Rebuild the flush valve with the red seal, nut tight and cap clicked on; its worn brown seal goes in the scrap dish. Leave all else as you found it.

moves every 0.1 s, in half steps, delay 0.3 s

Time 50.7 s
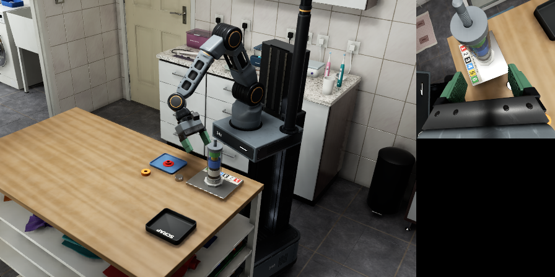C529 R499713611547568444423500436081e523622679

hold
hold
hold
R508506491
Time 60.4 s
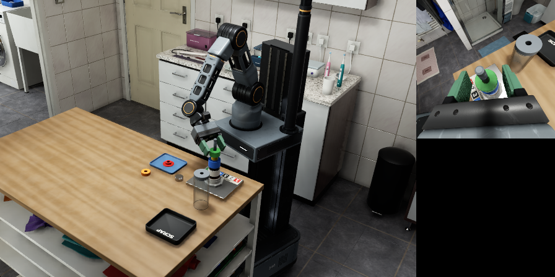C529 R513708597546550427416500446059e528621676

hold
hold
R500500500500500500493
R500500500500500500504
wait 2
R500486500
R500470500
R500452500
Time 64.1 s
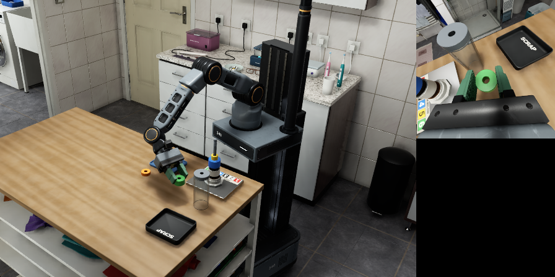C529 R481727574553550431421501439038e503650656

R500536502
R500520500
R500512500500500500523
R500506500
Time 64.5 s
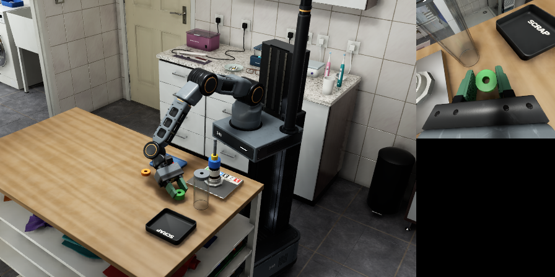C529 R480742574554550432421500438038e499660652

hold
hold
hold
hold
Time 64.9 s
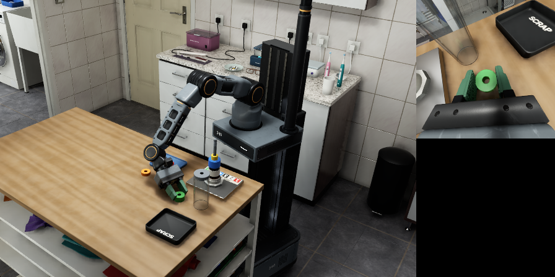C529 R480743574554550432421500438038e499662651

hold
hold
hold
hold
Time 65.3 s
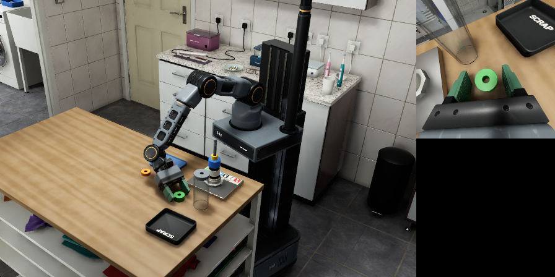C529 R480744574554550432421500438061e499663651

R495482507
R487462516
R481436529500504502500
R481420540500506500497
R496414548
R518420554500504500500
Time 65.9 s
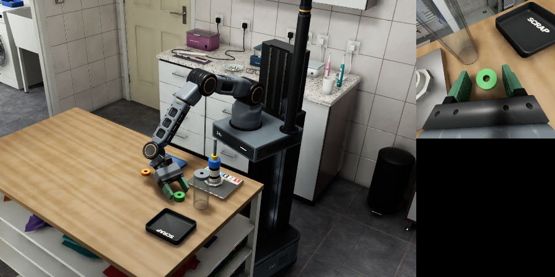C529 R479740575554550432421500438061e499660653

R544434556500504500494
R566444557500504500493
R580458558500504500500
R586466557500504500497
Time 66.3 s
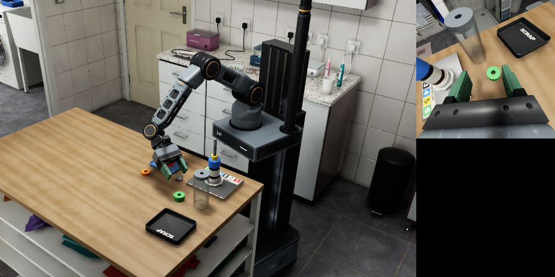C529 R478724585551550430419500442058e503645662

R587470553500504498500
R579472549
R563480539500502500500
R543486525
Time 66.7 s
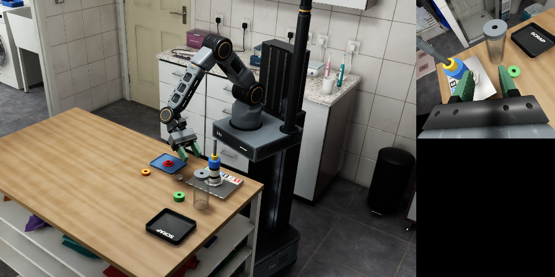C529 R493714597548550428417499445048e515629671

R522494512
hold
hold
hold
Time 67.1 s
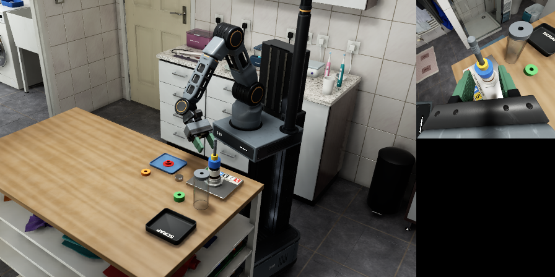C529 R507709606546550426415499447048e525621679

R506502489
R514506476
R520510467502500500500
R520512467
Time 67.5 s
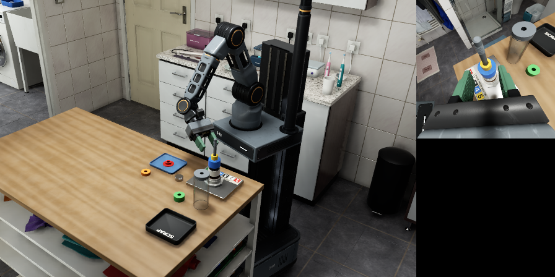C529 R507709606546550427416500446048e525620679

R517510470
R514508478500500500470
R508504487
R503502494
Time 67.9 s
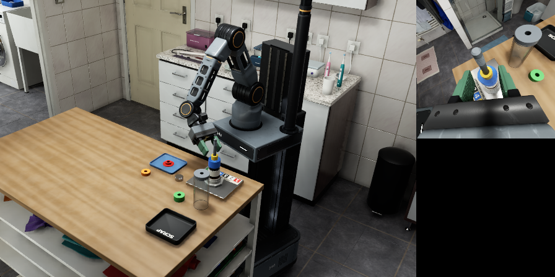C529 R511711600546550427416500446048e526621676

R500500498
hold
hold
hold
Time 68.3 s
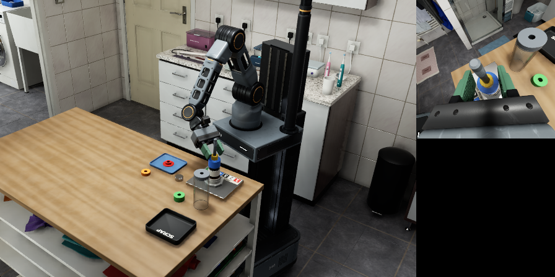C529 R513712597547550427416500446041e526622674

hold
R500500500500500500493
R500500500500500500504
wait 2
R500482500
R500462500
R500440500
